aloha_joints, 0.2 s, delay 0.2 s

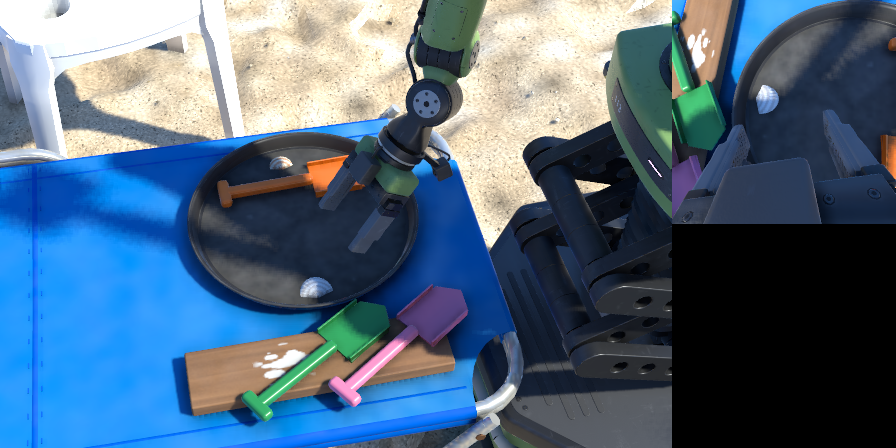R joints 39 99 -8 83 -39 -23 -59, 422 -172 385, 58 16 -80, 25 -97 -1, 80. Torso joints 17. Camera 661 782 1544, -15 -63 -76, -97 23 0
[0.676, 1.724, -0.136, 1.443, -0.686, -0.399, -1.031, 0.86, 0.017]

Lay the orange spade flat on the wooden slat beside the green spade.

[0.845, 1.733, -0.201, 1.318, -0.673, -0.293, -0.927, 0.86, 0.017]
